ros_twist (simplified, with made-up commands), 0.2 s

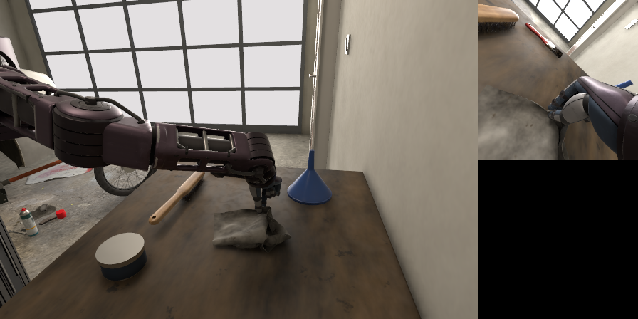R 533 -422 20, 1 1 -100, 75 66 1, 0, tips 12 30 105, 20 39 105, 6 41 106, -8 34 49, -18 33 44. Camera 213 -872 381, 47 79 -40, 85 -53 -4

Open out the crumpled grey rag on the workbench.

twist: {linear: {x: -0.024, y: -0.018, z: 0.157}, angular: {x: -0.02, y: 0.01, z: -0.09}}
gripper: {position: 0.000}
thumb: {thumb_x: 0.000, thumb_y: 0.000, thumb_z: 0.000}
index: {index_x: 0.000, index_y: 0.000, index_z: 0.000}
middle: {middle_x: 0.000, middle_y: 0.000, middle_z: 0.000}
ring: {ring_x: 0.000, ring_y: 0.000, ring_z: 0.000}
little: {little_x: -0.002, little_y: 0.005, little_z: -0.003}
